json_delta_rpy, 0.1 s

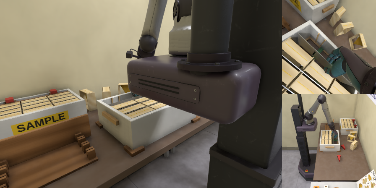R 388 -60 908, -34 1 -94, 93 16 -33, 22, tips 15 29 124, 21 67 125, 4 65 125, -13 65 122, -28 67 109. Base. Camera -186 383 1145, 75 -59 -31, -63 -78 -5

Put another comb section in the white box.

{"arm": {"position": {"x": -4.3, "y": 0.4, "z": 0.7}}}
